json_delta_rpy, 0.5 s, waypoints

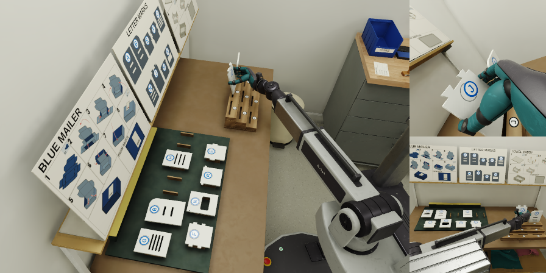R 280 -845 177, 89 -38 -26, -37 -93 6, 90, tips 15 -8 122, 21 98 121, 4 96 123, -12 96 120, -28 92 103. Base. Camera 676 371 1139, -14 -65 -75, -98 18 3

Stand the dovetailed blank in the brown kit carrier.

{"arm": {"position": {"x": -2.5, "y": -0.4, "z": -9.2}, "rotation": {"roll": -2.1, "pitch": -0.3, "yaw": 0.8}, "grip": 0.81, "thumb": {"thumb_x": 0.2, "thumb_y": 16.0, "thumb_z": 2.0}, "index": {"index_x": 0.0, "index_y": -4.6, "index_z": 1.1}, "middle": {"middle_x": -0.3, "middle_y": -6.6, "middle_z": 0.2}, "ring": {"ring_x": 0.1, "ring_y": -1.3, "ring_z": 0.2}, "little": {"little_x": 0.0, "little_y": 0.4, "little_z": -0.2}}, "base": {"forward": 0.1, "left": 0.0, "turn_left": 0.0}}
